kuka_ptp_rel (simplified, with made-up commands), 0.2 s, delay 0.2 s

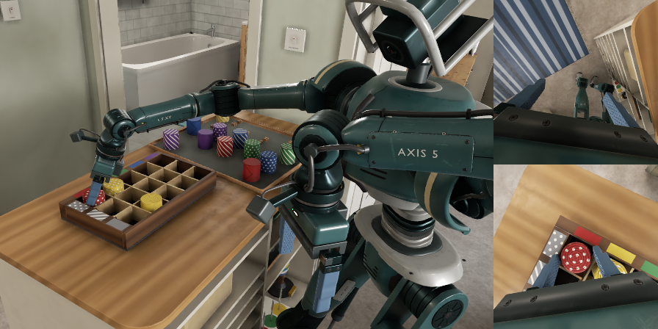R joints 77 37 -80 56 -111 66 29, 674 -334 68, 38 -6 -92, -14 -99 1, 64. L joints -28 128 38 119 121 -78 47, 370 259 252, 0 0 -100, 0 -100 0, 110. Torso joints 427. Base. Camera 609 661 659, -30 -84 -46, -95 31 6

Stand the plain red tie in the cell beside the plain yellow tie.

R: PTP_REL {A1 1.53, A2 1.03, A3 0.34, A4 1.85, A5 0.39, A6 2.02, A7 0.11}
R: GRIP(61.9)
L: PTP_REL {A1 0.08, A2 -0.08, A3 -0.02, A4 0.09, A5 -0.02, A6 -0.02, A7 0.03}
